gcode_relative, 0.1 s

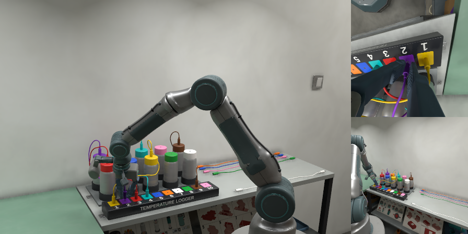R 561 237 71, 26 -22 -94, 69 73 2, 11. Base. Camera -544 979 691, 72 -66 -22, -67 -74 3

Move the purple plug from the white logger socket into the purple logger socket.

G91 G1 X-0.3 Y0.3 Z-0.2 A0.0 B0.0 C0.0 S0.2
